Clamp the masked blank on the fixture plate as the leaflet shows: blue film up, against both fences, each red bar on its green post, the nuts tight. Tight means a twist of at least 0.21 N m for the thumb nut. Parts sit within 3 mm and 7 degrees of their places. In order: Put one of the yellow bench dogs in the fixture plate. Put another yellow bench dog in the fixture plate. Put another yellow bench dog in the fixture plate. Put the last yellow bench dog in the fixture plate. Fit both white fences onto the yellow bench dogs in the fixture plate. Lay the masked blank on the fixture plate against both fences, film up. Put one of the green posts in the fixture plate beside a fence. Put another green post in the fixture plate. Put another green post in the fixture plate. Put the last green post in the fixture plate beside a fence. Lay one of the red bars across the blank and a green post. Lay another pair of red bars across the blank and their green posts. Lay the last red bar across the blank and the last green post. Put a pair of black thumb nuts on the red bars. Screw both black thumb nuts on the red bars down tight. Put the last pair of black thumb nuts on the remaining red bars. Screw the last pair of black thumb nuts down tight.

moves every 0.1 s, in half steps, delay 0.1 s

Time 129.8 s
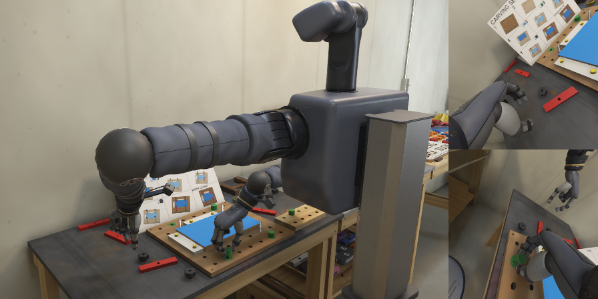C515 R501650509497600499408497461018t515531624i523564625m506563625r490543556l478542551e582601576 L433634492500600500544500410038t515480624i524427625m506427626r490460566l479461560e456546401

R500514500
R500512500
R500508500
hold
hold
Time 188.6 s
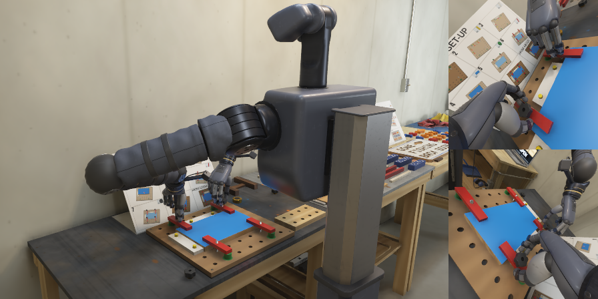C515 R497644589500600500460500409036t514521624i524572625m507572625r490540566l478539560e581582610 L460644555500600499525499403037t515479624i524428625m506427626r490460566l478461559e429576462

R500500500500402500500i500496500m500496500 L500500502502404502500i500505500m500506500
R502500500502420498500t500499500m500496500e424480472 L502500500500424500500t501500500i499501500m500501500e523548563
R502500500502462498500i500501500m500496501 Lt502492498i499503499m500504498r500500499
R500502500502514500500t500509498i500497499m500498499r500500499l500500499 L502500502498514502500t502485496i499507498m500507497r500500497l501500497
R502502502502558500500t500515497i499494499m499496498r500500497l501500497 L502500500498556502500t502480494i499509497m499510496
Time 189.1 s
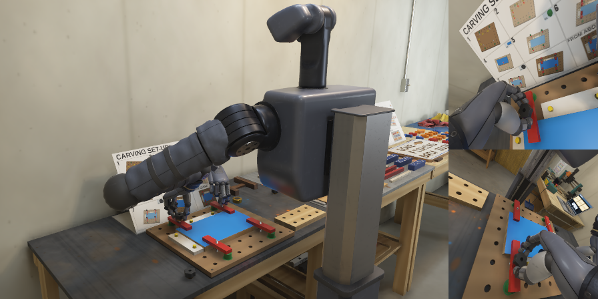C515 R497644588500600499532499405029t516523625i524568625m507567626r490540566l478539560e561579604 L459644556501600501583500445028t515476624i524433625m506433626r490460566l478461559e434590474

R502500502500584500500e580512530 L502500500498584500500t501481495m499508497r500500497
R502500500500596500500t502513497i499493499m500494498r500500497l501501497 L502500500498596500500t500481495i499509498m500509497r500500497l501499498
R502500500500598500500t503515496i499492498m500493497r500500497l501500497 L500498500500598500500l501499498
R500500500500590502500t504518495i499491497m500491497l500500498 L500500500500592498500r500500497l500500498e483442473
R500500500500578502500t504519494i499491497r500500497l500500498 L502500500502580498500t500482495l500500498
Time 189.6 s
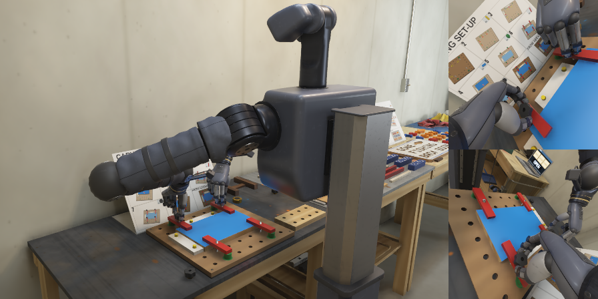C515 R497644589501600501459501409026t514527624i524567625m506567625r490540562l479540556e581583610 L459644555499600499525499403025t515474624i524434625m506434625r490460561l479460555e429578462

R500500500498572502500l500500498e553492511 L500500500502570498500r500499497l500500498e488454505
R502500498498566502500r500501497l500501498 L500500500500566498500
R502500498500564500500l500501498e538512498 L500500500500562500500l500499498
R500500498500562500500e533536486 L500500500500562500500r499499498
R500500498500564500500i498490498r500501499l500501499 L500500500500564500500
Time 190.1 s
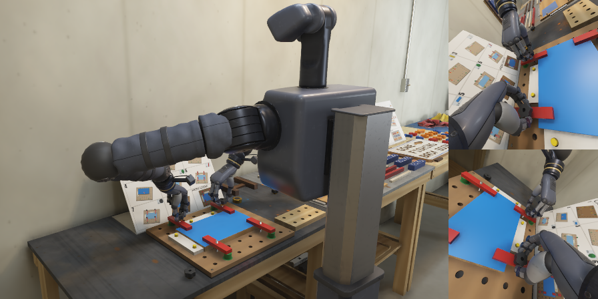C515 R497644589500600500411500454025t515527624i524567625m506566625r490541558l478540552e595583612 L460644556500600500460499408025t514474624i524434625m507434625r490459558l479460552e426567464

R500500498500572500500 L500500500500570500500
R500500498500578500500 L500500500500578498500t500482495r500498499l500499500e504526540
R500500498500586500500t504518495r499501499l500501499 L500500500500586498500
R498500498500594500500 L500500500500594500500
R498500500502600500500 L500500500500600500500
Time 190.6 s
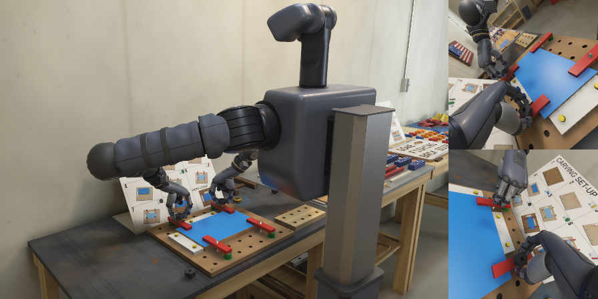C515 R497644589500600500402500522025t515527624i524567625m506566625r490542557l478542551e599594607 L460644556500600500411500455025t514474624i524434625m507434625r490457556l478458551e426570474

R498500500502602498500 L500500500498600500500e513504591
R498500500500602498500 L500500500498600500500
R498500500500600498500 L500500500500598502500
R498500500502570498500 L500498500500570502500
R498500498502530498500t504520494m500494497r500501500 L500498500498530502500
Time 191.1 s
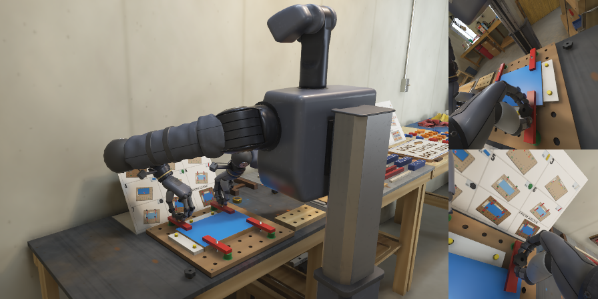C515 R497644589499600499451500587025t515526624i524566625m506566625r490542556l478542551e584609593 L460644556501600501407500536025t514474624i524434625m507434625r490457556l478458551e430573496

hold
R500500500
Rt505518495i499492498m500494498e496494504 Lt499483496i499508498m499508497
R500500500502504498500t502508498i499496499m500497499 L500500500500504500500t500493498i499503499m500504498
R500500500500510498500t500499500i500501500m500501500 L500500500500510500500t500501500i500499500m501500500
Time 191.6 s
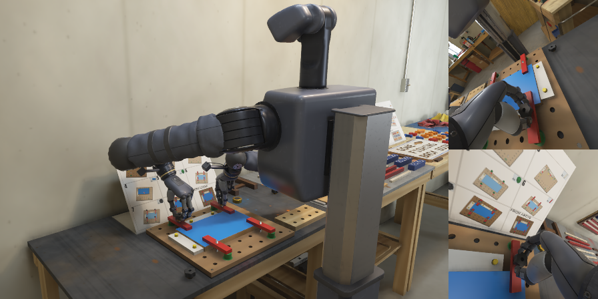C515 R497644589499600500472500596025t514526624i524566625m506566625r490543556l478542551e580610590 L460644555500600500417500555025t514474624i524434625m507434625r490457556l478458551e431573499

R498500500500494498500t500498500i500502500m500502500 L500500500500494500500t500502500i500498500m500498500
R500500500500468500500t500497500i500503500m500503500 L500500500500466500500t500502500i500497500m500497500e491496476
R500500500500440500500t500497500i500504500m500504500 L500500500500434500500t500503500i500496500m500496500
R502500500500418498500e563464549 L500500500500410500500t500503500
R502500500500406500500t500499500r500499501l500500501 L500500498500396500500t500501500m500497500r500502502l500501502
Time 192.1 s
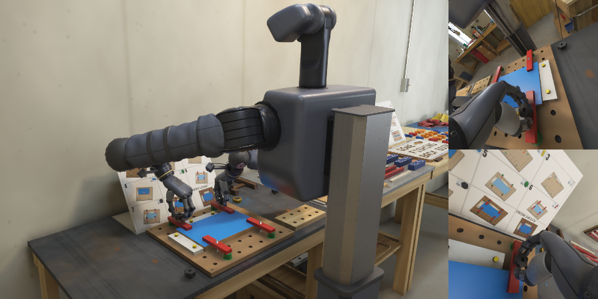C515 R497644589500600500453500588033t514522624i524570625m506570625r490543556l478542551e585608594 L460644556500600500406500535032t514477624i524430625m507430625r490457556l478458551e430572495

R502500500500402500500r500498503l501498503 L500498498500392500500i500499500r500501504l500501503
R502498500498404500500t501500500r500497504l500499503 L500498498502398500500r500503504l501502505e488480413
R502498500498410500500m500501500r500499506l500499504 L500500500502404500500t501500500r500501506l500501503
R500500502498420502500r500500504l500499502 L500500500502410500500r500500504l500500503
R500500502498430500500r500499503l501498504e502448530 L500500498502422500500i499500500r500500504l500500502
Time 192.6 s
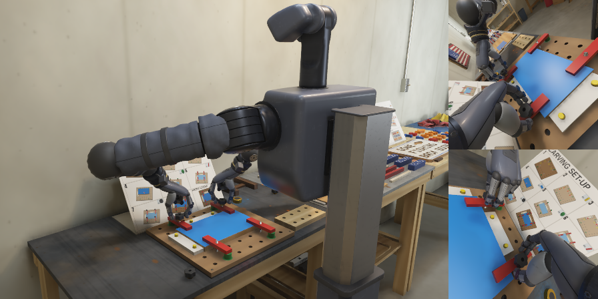C515 R497644588501600501402501520035t515521624i524572625m506572625r490540561l478541554e598595606 L459644556499600499417499444036t514478624i524428625m507427625r490460561l478460556e426569472

R500498502500438500500r500500502 L502498500502432500500
R500498500500440502500r500500502l501499503e485458521 L502500500500436500500r500500502l501500501e506512468
R500500500498440500500r500500502 L502500500500436498500l501500501e512534467
R500500502498440500500r500500502 L502500500500434500500r500500501e516546469
R500500500500438500500 L500500500500432502500l500501501e523560475
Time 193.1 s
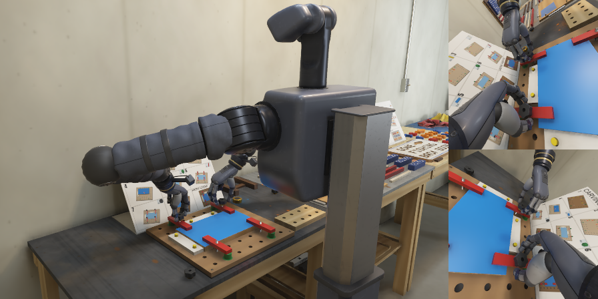C515 R497644589500600501406500465036t515521624i524572625m506572625r490540565l479539559e596583612 L460644556500600499464499407036t515478624i523428625m507427625r490460565l478460558e427571462

R500500500500424500500 L500500500500418502500e529576486
R500500500500410498500 L498500500500402500500t500497500i500503500m500504500l500501501
R498500500500404500500 L498500502502392502500t500496500i500505500m500505500
R498500500500402500500t500503500i500496500m500497500 L498500502500394502500t500496500i500505500m500505500
R500500500500402498500t500505500i500495500m500496500 L500500502500410502500t500496500i500505500m500505500
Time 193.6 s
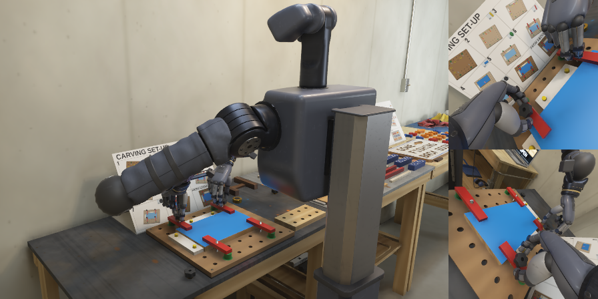C515 R497644589500600500460500408036t515521624i524572625m506572625r490540566l479539559e581583610 L460644555501600500549500413031t515476624i523431625m507431625r490460566l478461559e435589461

R502500500500404498500i500495500m500496500 L502500500498432502500t501497499i500501499m500502499
R502500500502418498500t500504500i500495500m500496500e422482470 L502502500498462502500t502489498i500503499m499505498r500500498l501499498
R500500500502440500500t500499500i500499500m500496501 L502502500498490500500t503482495i499506498m499508496r500500497
R500500500502486500500t500501499i500498499m500501500 L500500500498520500500t503480495i499508498m499509497l501500497
R500500500502536498500t500508498i499494498m500498498r500500499 L500500500498546500500i499509498m500510497r500500497l500500498
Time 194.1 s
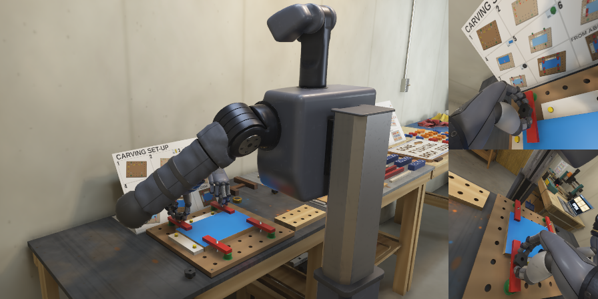C515 R497644588499600499536500407028t515524625i524567626m506567625r490540566l479539559e560580603 L460644556500600501585500448026t515474624i524433625m506433625r490460564l479460558e441601471

R502500502500572498500t501517496i499491498m500495497r500500497l500501498e564508529 L500500500500572500500m500509497r500500497l500500498
R502500502500592500500t502518496i498491498m500493498l501500497 L500500500500590500500t500481495r500500497l500500498
R500500500500600500500t503515497m500494499r500500497l501501497 L502500500500598500500t500481494m500508497r500500497l501499498e466424454
R500500500500600502500t503516496i498490497m500493498r500500497l501501498 L502502500500598500500
R500500500500592502500t503518495i498489497r500500497l500500498 L502502500500590498500r500499497l500499498
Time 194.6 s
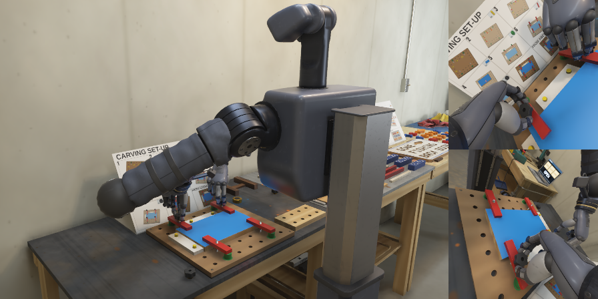C515 R497644589501600501482501402025t514527624i524567626m506567625r490540563l479539557e577582609 L459644555500600499542500409025t516474624i524434625m506434625r490460560l479460555e433587460

R500500500500580502500t503519494m499493497r500500497l500500498e567496515 L500500500500578498500e480448501
R500500500498574502500r500500497l500500498 L500500500500570498500
R500500500498572502500r500501497l500501498 L500500500500570498500r499499499l500499498
R500500500500572500500e540524492 L500500500500570498500
R500500500500574500500e533544480 L500500500502572500500
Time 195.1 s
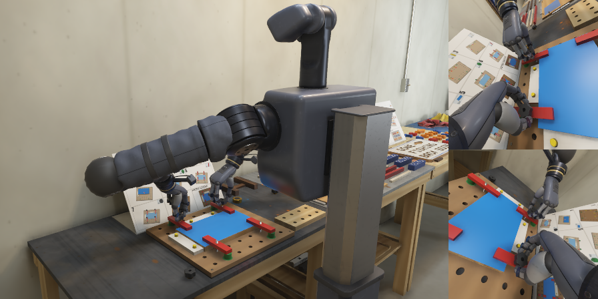C515 R497644589500600500414500450025t515527624i524566626m505566624r490540559l479540553e594582613 L460644555500600499461499408025t515474624i524434625m506434625r490459557l478459552e429575461

R500500500500578500500t503519495r500501499l500501499 L500500500502576500500r500499499
R500500500500580500500 L500500500500578500500
R500500500500588500500 L500500500500586500500
R500500500500598500500r500501499l500501499 L500500500500594500500
R500500500500602500500 L500500500498598500500
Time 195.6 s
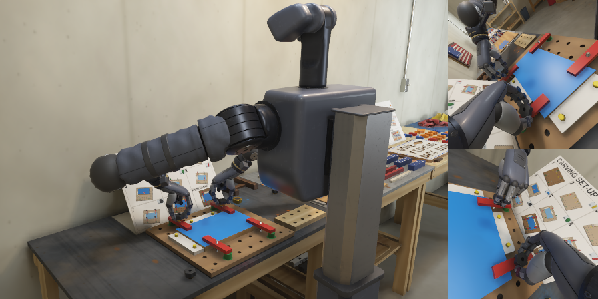C515 R497644589500600500402500521025t514527624i524566626m505566624r490541557l478541552e599594606 L459644555500600500410500457025t515473624i524434625m506434625r490458556l478458551e428577472

R498500500502602498500 L500500500498600500500
R498500502502602498500e423546448 L502500500500598500500e517500589
R500500502500600498500r499501499 L502500500500594502500e514486583
R500500500500568498500 L500500500498566502500
R500498500502528498500
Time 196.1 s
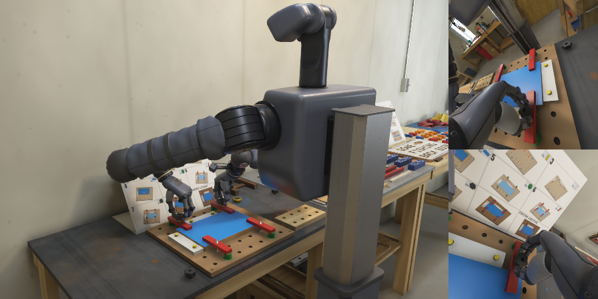C515 R497645589499600499460500592025t514526624i524566625m505566624r490542556l478542551e584609593 L460644556501600501411500545025t515474624i524434625m506434625r490458556l478458551e432578495

L502500500500506502500
hold
Rt503517495i499491497m501495498 Lt500484496i498508498m500507498r500499500
R500500500500506498500t501507498i500496499m500498499 L500500500500504500500t500493499i499503499m500503499
R500500500500510498500t500499500i500501500m500501500 L500500500500508500500t500501500i500499500m500499500r500501500
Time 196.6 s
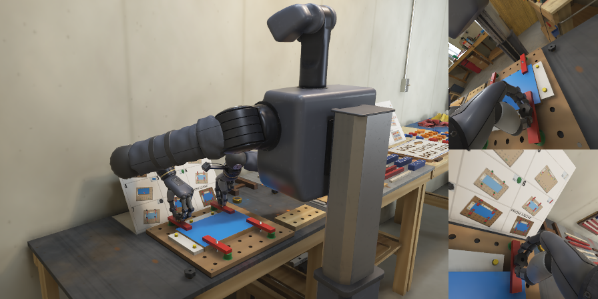C515 R497644589499600500472500596025t514526624i524566625m505566624r490543556l478542551e580610590 L460644556500600500417500556025t516474624i524434625m506434625r490458556l478458551e433578498

R500500500500492498500t500498500i499502500m499502500 L500500500500490500500t500502500i501498500m500498500r500501500
R500500500500466500500t501497500i499503500m500503500 L500500500500462500500t500503500i500497500m500497500
R502500500500436500500t501497500i500504500m500504500e552474541 L500500500500430500500t500503500i500497500m500497500e483498445
R502500500500414500500m500502500 L502500500500406500500t500502500
R502500500500404500500i500503500m500501500r500499502l500499501 L500500500500394500500i500498500m500498500r500501502l500501501
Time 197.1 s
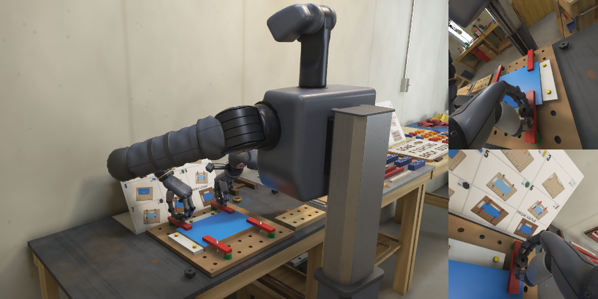C515 R497644589500600500458500591031t514522624i523568625m505569624r490543556l478542551e585608594 L460644556500600500409500541031t516477624i524431625m506431625r490458556l478458551e431578492

R502500498500402500500r500500503l500500502 L500500498500390500500r500503503l501502505
R502498498498406500500m501501501r500499503l501498504e547440548 L498498498502394500500t499500500m500499500r500501506l500501504e489480408
R502498500498410500500t501500500r500498507l501498506 L500498498502402500500i500499500l501502504
R502500502498418500500l501499504 L500500500502410500500r500500503l500501504
R500500502498426500500m500501500l500500503 L500502500502418500500r500500502l501501504
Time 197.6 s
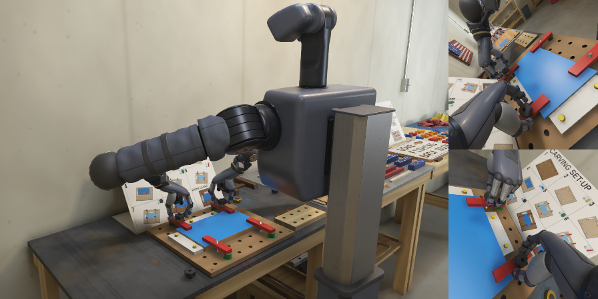C515 R497644588501600501402501518036t514521624i523572626m506572625r490541560l478540555e598594607 L459644555500600499420499440035t515478624i524428625m506428625r490460562l478460555e428575469

R500500502498432502500r500500502l500500502 L502500500502426500500r500500502l500500503
R500500500498434502500r500500502e481458519 L504498500500428500500r500500502e510522465
R500500500498434500500 L504500500500426500500r500500502e522550467
R500498500500432500500l501499501 L500500500500424500500e529564472
R500500500500424498500 L498500500500416500500e541584484
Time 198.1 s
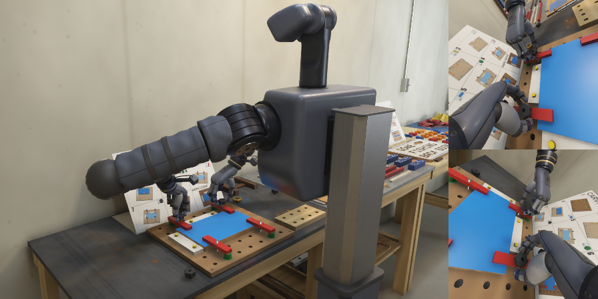C515 R497644589500600501411500454036t515521624i523572626m506572625r490540566l478540559e595583612 L460645555500600499480499402035t515478624i524428625m506428625r490460565l478461559e430578458

R498500502500412498500 L498500500500402502500i500501500m500501500
R498500500500404500500 L498500500500392502500t500496500i500505500m500505500
R500500500498402500500i500499500m500499500 L498500502500390502500
R500500500500400500500t500505500i500495500m500495500 L500500500500402502500t500496500i500505500m500505500
R500500500500400500500 L502500500498422502500t501500500m500502500
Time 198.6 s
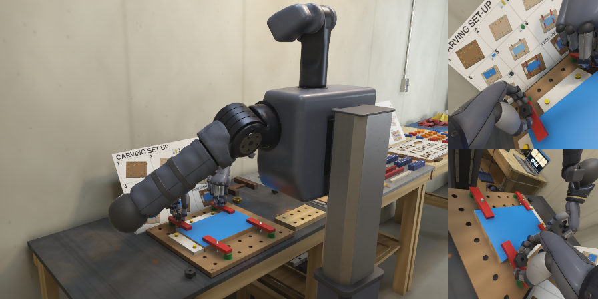C515 R497645589500600500473500404036t515521624i523572626m506572625r490540566l479539559e577583609 L459644556501600500565500424030t514476624i524432625m506432625r490460566l478461560e442601462

R500500500502414498500i500494500m500495500e416482468 L502500500498450502500t502492498i499503499m500504498r500500499l500500499
R500500500502432498500t500499500i500499500 Lt502485496i499506498m500506497r500500497l501500497
R500500500502472498500t500507499i500496499m500497499r500500499l500500499 L500502498498512500500t502483496i499506498m500508497
R502500500502522498500t501515496i499492497m500494497r500500497l500500497 L500500500498540500500i499506498r500500497l501499497
R502500502502562500500t501520494i499490497m500493497l501500497e555508527 L500500500498566500500t501483495i499507498m500508497r500500497l501499497
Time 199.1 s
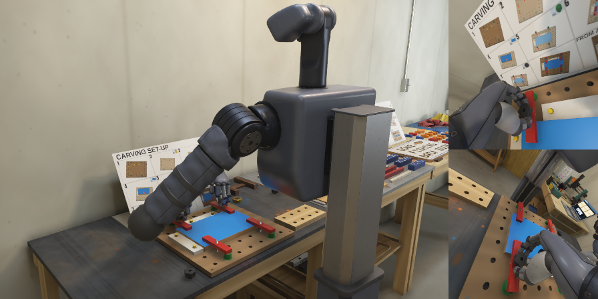C515 R497644588500600500538500408028t515524624i524568626m506567625r490540566l479539559e559580602 L459644556500600501587500451026t515474624i524434625m506434625r490460563l479461557e448609470

R502500502500588500500m500493497r500500497 L500500500498588500500t499481495i499508498m500508497
R502500500500600500500t503519495i498489497m500491497r500500497l501501498 L502500500500598500500r500500497l500500498
R500500500500604500500t504518495l500500498e600512527 L502500500500602500500l500500498
R500498500500600502500r500500497l500500498 L500502500500598498500r500499497l500500498e457418478
R502500500500592502500t504519495r500501497l500500498 L500502500500592498500e456414500
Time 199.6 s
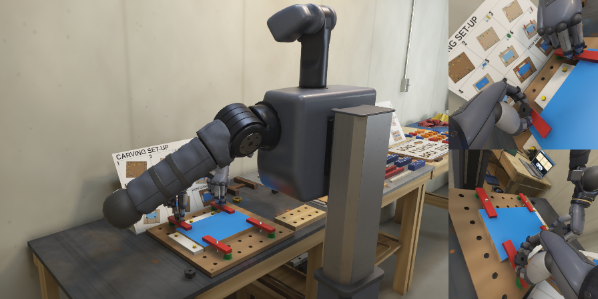C515 R497645589501600501462501408025t514527624i524567625m506566625r490540561l479540555e580583610 L460644556499600499526499404025t515474624i524434625m506434625r490460559l479460553e437592457

R502500500498586502500 L500500500502584498500e461418518
R502498500498578502500r500501498l500501498 L498500500502576498500m500509497r499499499l500499499e471436528
R502498498500572502500e544526492 L498500500500570498500
R500500498500574500500e535546480 L498500500500572500500
R500500498500578500500t504519495r500501499l500501499 L500500500500576498500r500498499l500499499
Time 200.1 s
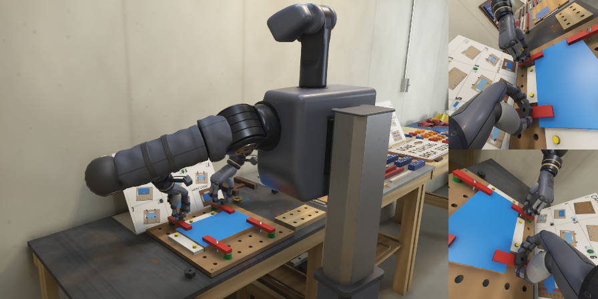C515 R497645589501600500408501460025t514527624i524567625m506566625r490541558l478540552e596584612 L460645555500600499452499412025t515474624i524434625m506434625r490459557l479459552e428575461

R500500498500582502500 L500500500500580498500
R500500498500590502500 L500500500500588498500
R500500498500598500500r500501499l500501499 L500500502500598500500
R498500498502602500500 L500500502500602500500
R498500500502604500500 L500500500500602500500e513506593
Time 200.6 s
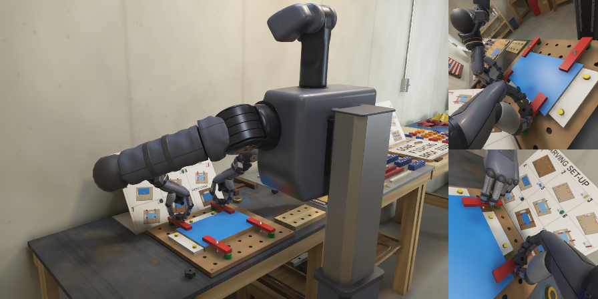C515 R497645589501600499408501539025t515527624i524567625m506566625r490542557l478542551e597598604 L460645555500600500404500472025t515474624i524434625m506434625r490457556l478458551e429578476

R498498500502604502500 L500500500498600500500
R498500500502600500500e423540444 L502500502498598500500e517490589
R498498500502568500500 L502500502498568500500
R498498498502528500500 L500500502498528500500
hold
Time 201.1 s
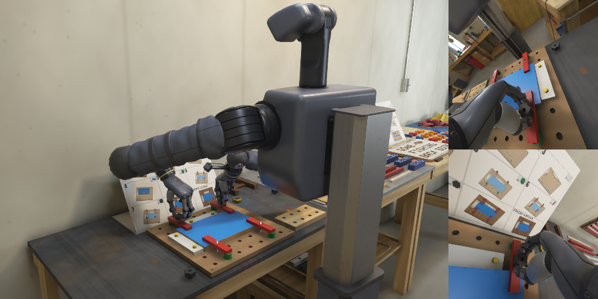C515 R497645589500600499466501594025t515526624i524566625m506565625r490542556l478542551e581610591 L459644556500600501414500551025t515474624i524434625m506434625r490457556l478458551e432578497

hold
R498498500500506500500t503512497i499494499m500495499 L500500500500506500500t499489497i499505499m500506498
R500498500500508500500t500502500i500499500m500499500 Lt500498500i500501500m500501500
R500500500500486500500t500499500i500501500m500501500 L500500500500484500500t500501500i500499500m500499500
R498500500500456500500t500498500i500502500m500502500 L500500500500456500500t500502500i500497500m500498500
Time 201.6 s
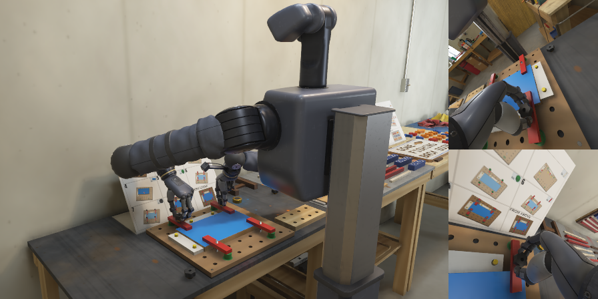C515 R497645589500600500475500597026t515526624i524567626m506566625r490542556l478542551e580611589 L459644556500600500418500558026t515474624i524434625m506433625r490457556l478458551e433578498

R500500500500424500500t500497500i500503500m500504500e559470549 L502502500500426500500t500503500i500496500m500497500e483498441
R500500500500402500500t500497500i500503500 L502500500500404500500t500503500m500497500
R502500500500392500500t500497500 L500500498500394500500
R502498498498390502500t500499500m500502500r500499502l500499501e561436553 L500500498502394500500r500501502l500501501
R502498500498398502500i500501500r500497503l501497503 L500498498502400500500i499499500m500499500r500502506l501502505
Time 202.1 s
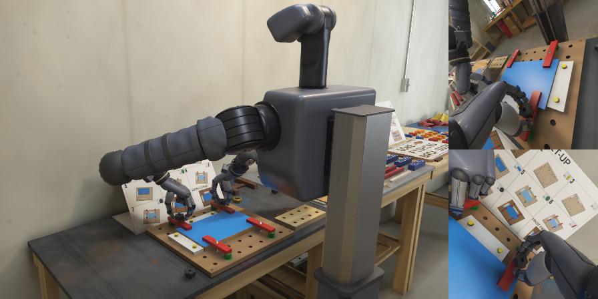C515 R497645589501600501417501555034t515521625i524571625m506570625r490542556l478542551e594602601 L459645556499600499400499490034t515478624i525429625m506429625r490457556l478458551e429578482

R502500502498406502500i500501500r500499506l500499504e514424547 L500498500502406500500r500501504l500501504
R502500502498414500500m500501500r500499504l500499503 L500500500502414500500r500501503l500501503e497480442
R500498504498422500500r500500503l501499506 L500500500502422500500r500502504l501502503
R498498502498426500500r500500502 L502500500502426500500l501502503
R500498502498426500500r500500502 L504500498500428498500e512522463
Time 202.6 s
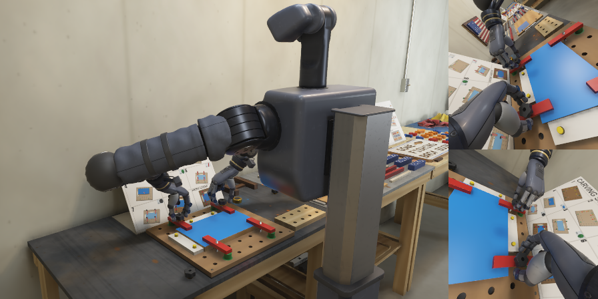C515 R497645589501600501404501473036t515521625i524572625m506572625r490540562l478539556e597584612 L459645556499600499442499418035t515478624i524428625m506428625r490460562l478461556e428573464

R500500500498426500500r500500502 L504500498500428498500r500500502l500500501e522550465
R498498500500424502500r500500502 L500500500500426500500l500499501e531566472
R500500500500414500500 L500500502500416502500r500499501e541584484
R500500500500400500500t500503500i500498500m500498500r500500501 L498500500500400502500t500499500i500501500m500502500r500499501l500499501
R500500500500392500500t500506500i500495500m500495500 L496500500500392502500t500495500i500505500m500505500
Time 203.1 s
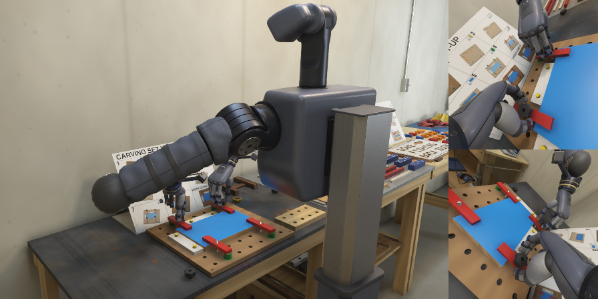C515 R497645589500600501447501415036t515521625i524572625m506572625r490540565l479539559e584582611 L460645556501600499509499400036t515479624i524428625m506428625r490460565l479461559e434587456

R500500500500390500500t500506500i500495500m500495500 L498500502500392502500m500505500
R500500500500406498500t500505500i500494500m500495500 L500500502500406502500t500496500i500505500m500506500
R500500500502426498500t500503499i500498499m500499499 L502500500498426502500t501499500i500501500m500501500
R500500500502472498500t500511497i499496498m500497498r500500499l500500499 L502500500498472502500t502490498i499503499m500504498r500500499l501500499
R500502500502524498500t501518495i499492498m500493497r500500497l500500497e518500509 L502500500498524500500t503482496i499506498m499506497r500500497l501500497
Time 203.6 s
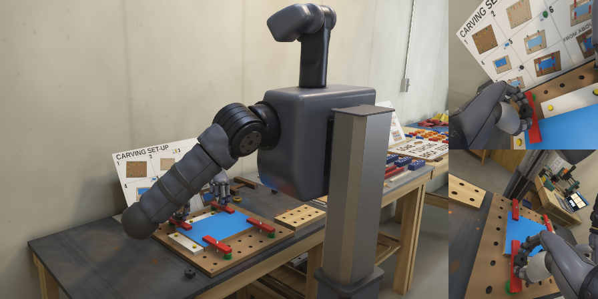C515 R497644588499600499533500406028t516525625i524567626m506567626r490540565l479539559e561580603 L459644556500600501583500445028t514477625i524433625m507434626r490460566l478461559e447607468

R502500500502564500500t501521494i499490498m500492497l501500497 L502500500498564500500i499507498
R502500500500588500500r500500497 L502500500498588500500t501485496r500500497l501500497
R500500500500600500500i498490497m500491497r500500497l501501497e596514531 L502500500500598500500t501484495i499507498m500506497r500500497l500500498
R500500500500602502500 L502500500500600500500t500482494i499509497m500508497r500500497l500500498
R500500500500596502500r500500497l500500498 L502500500500596498500i499509498r500500497l500500498e459420484
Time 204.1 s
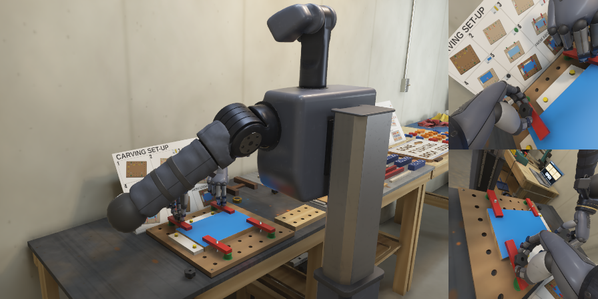C515 R497645589501600501475501403025t514527624i524566625m506567624r491540561l480539556e576582609 L460645556500600499540500408025t515474624i523434625m506434625r490460562l479461555e439595458

R500500500500590502500t503521494r499500497l500500498 L502500500500590498500r500500497l500499498e456414508
R500500500500584502500 L500500500502584498500l500499498e461420524
R500498500498578502500e546502504 L498500500500576498500t502482495r500499498l500499498e473442529
R500500500498572500500m499492498r500501499l500501499e539530488 L498500500500570500500
R500500500500574500500 L500500500500574500500
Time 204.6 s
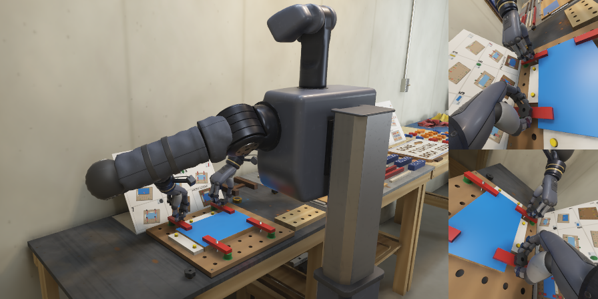C515 R497645589500600501412500453025t515526624i524566625m507566625r490540558l479540553e594583613 L460645555500600499460499408025t514474624i524434625m505434625r491460558l479460552e429576460

R500500500500580500500e521546477 L500500500500580498500r499499499l500499499
R500500500500586500500r500501499l500501499 L500500500500584498500
R500500500500594500500 L500500500500592500500
R500500500500600500500 L500500500500598500500t500482495r500499499
R498500502500602500500r500502499 L500500500498600500500e511510590
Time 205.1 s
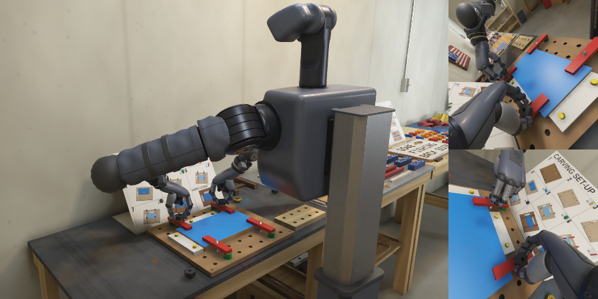C515 R497645589500600500404500528025t514527624i524567625m506567625r490541556l478541551e598596605 L459645556500600500408500461025t515474624i524434625m506434625r490458557l478458551e429578473

R498500502502602498500e433550451 L500500500498600500500
R500500502502602498500 L500500500500600502500
R500500502502592498500 L500500500500590502500e516490577
R500500500500556498500 L500500500498554502500
hold
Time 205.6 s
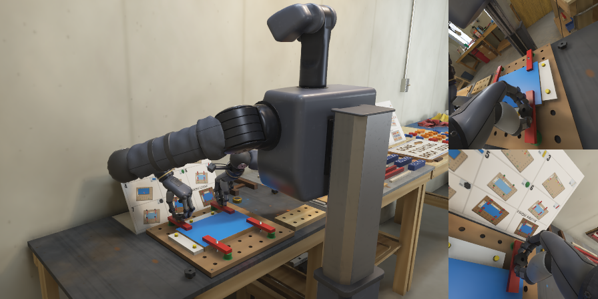C515 R497645589499600500464500593025t515526624i524566625m506566625r490543556l478542551e583610591 L459645555501600501413500549025t514474624i524434625m506434625r490458556l478458551e432578496

Rt504520494 Lt499489497i499506498m501505498r500499499
hold
R500500502500502498500t502514496i499494498m500495498 L500500500500502500500t500492498i499504499m500503499
R500500502500506498500t500504499i500498499m500498499 L500500500500506500500t500497500i500501500m499501500r500501500
Rt499499500i500501500m500501500 Lt501500500i500499500m499500500
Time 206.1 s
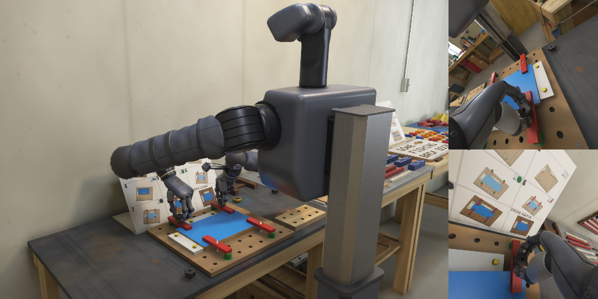C515 R497645589500600500472500596025t515526624i524566625m506566625r490543556l478542551e580611590 L459645555500600500417500556026t514474624i524434625m506433625r490457555l478458551e433578498

R500500500500484500500t500498500i500502500m500503500 L500500500500482500500t501502500i500498500m500498500
R500500500500458500500t500498500i500504500m500504500 L500500500500454500500t500503500i500497500m500497500
R502500500500430500500t500496500i500505500m500505500e554470547 L502500500500424500500i500497500m500497500e483498439
R502500498500410500500i500503500r500499502l501498503 L502500500500402500500t500501500
R502500500500400500500t500499499r500498506l501498506 L500498500500392500500i500498500m500498500r500500503l500501501
